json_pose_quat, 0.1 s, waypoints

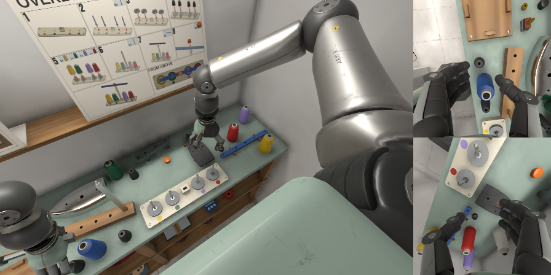R 494 -284 151, 2 -3 -100, 80 60 0, 65, tips 0 -42 145, 23 40 147, 0 40 146, -23 39 147. L 395 269 135, 5 26 -96, 98 -19 0, 48, tips 0 34 145, 23 -31 146, 0 -32 147, -23 -32 147. Base. Camera 119 -41 753, 53 -34 -78, -54 -84 0
{"right": {"position": [0.494, -0.284, 0.151], "rotation": [0.017, 0.447, 0.894, -0.006], "gripper": 0.065, "thumb": [0.000, -0.042, 0.145], "index": [0.023, 0.040, 0.147], "middle": [0.000, 0.040, 0.146], "ring": [-0.023, 0.039, 0.147]}, "left": {"position": [0.395, 0.269, 0.135], "rotation": [0.088, -0.766, -0.629, -0.103], "gripper": 0.048, "thumb": [0.000, 0.034, 0.145], "index": [0.023, -0.031, 0.146], "middle": [0.000, -0.032, 0.147], "ring": [-0.023, -0.032, 0.147]}, "base": [0.000, 0.000, 0.000]}

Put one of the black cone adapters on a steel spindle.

{"right": {"position": [0.494, -0.284, 0.150], "rotation": [0.016, 0.448, 0.894, -0.004], "gripper": 0.064, "index": [0.023, 0.041, 0.147]}, "left": {"position": [0.388, 0.290, 0.086], "rotation": [0.094, -0.705, -0.697, -0.094], "index": [0.023, -0.032, 0.147]}, "base": [0.000, -0.001, 0.000]}
